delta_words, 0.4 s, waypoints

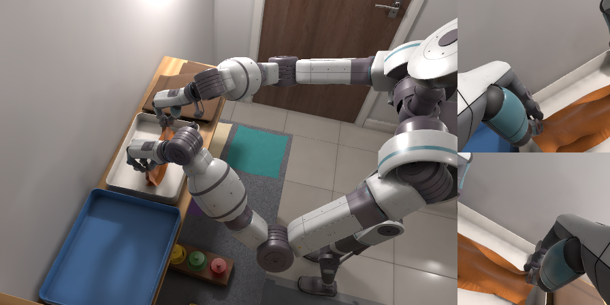R -184 1080 891, -20 98 1, -95 -20 23, 0, tips 20 44 154, 31 58 153, 5 57 152. L -232 1078 706, -18 98 7, 95 19 -23, 0, tips 22 -39 152, 30 -56 153, 6 -55 151. Base. Camera 1522, 3 82 58, 100 -4 0

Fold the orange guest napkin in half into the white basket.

R right 31 up 43 near 8 tipaway 1 tipleft 6t505534486i497482492m502493497 L right 31 up 42 near 8 tipaway 2 tipleft 6t503474491i498516492m500504498 B500500500
